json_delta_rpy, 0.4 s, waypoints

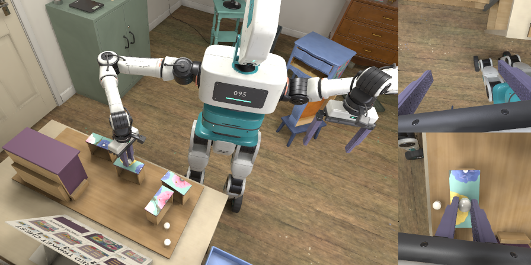R 341 -413 140, 0 0 -100, 94 -34 0, 23. L 340 300 467, 0 0 -100, 0 -100 0, 128. Base. Camera 944 -82 1106, -65 -4 -75, -16 98 8

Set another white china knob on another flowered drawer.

{"right": {"position": {"x": 0.2, "y": -0.1, "z": -3.9}, "rotation": {"roll": 0.0, "pitch": 0.0, "yaw": -5.4}, "grip": 0.30}, "left": {"position": {"x": 0.5, "y": -1.2, "z": 0.3}}}
